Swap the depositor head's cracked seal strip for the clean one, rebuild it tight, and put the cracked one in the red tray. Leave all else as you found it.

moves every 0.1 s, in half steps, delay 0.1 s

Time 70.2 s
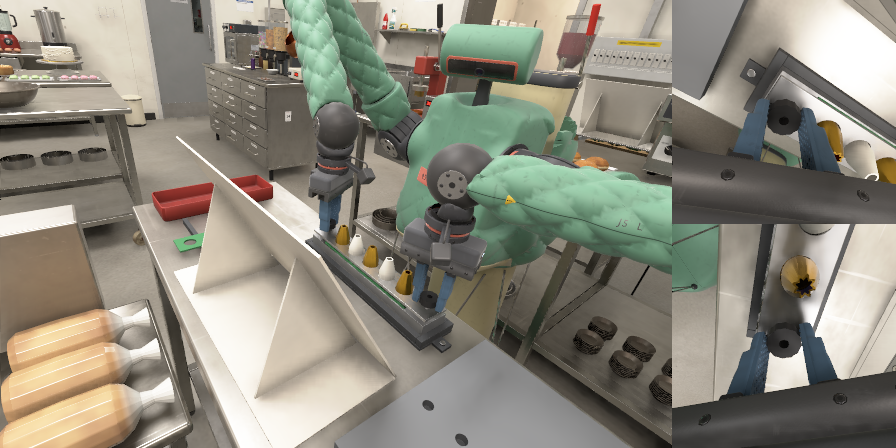C528 R503595421500600500461500408029e476465520 L545595361500600500413500549029e657544306

R501498502500390500500 L501496502500388500500
R502498503500388500495e431570505 L501496502500388500500
R502498503500388500500 L501496502500390500500
R502498503500392500500e444568502 L501496502500390500500e498492501
R502498503500388500500 L501496502500388500500
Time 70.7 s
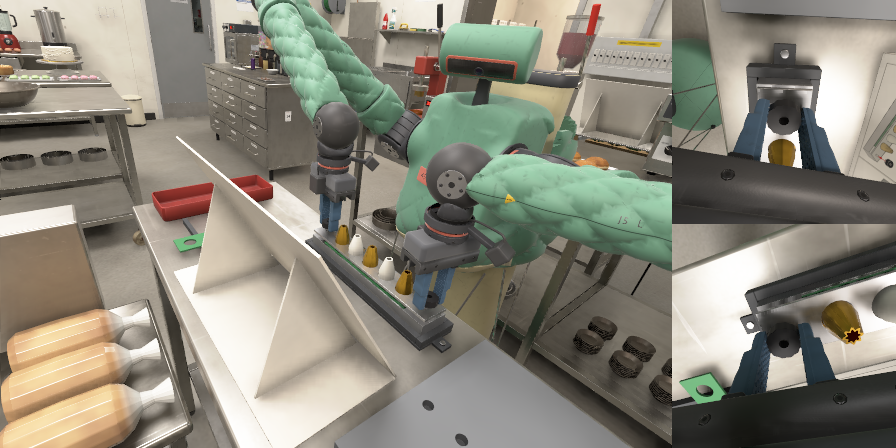C528 R503595421499600500560500420028e458482524 L545595361500600500414500449029e658542307

R502498503502388499500e452566497 L501496502500388500500e498492501
R502498503502390499500 L501496502500388500500
R502498503500390500500e460560495 L501496502500390500500e497492502
R502498503500388500500 L501496502500388500500
R502498503502390499500e467556494 L501496502500390500500e497492502
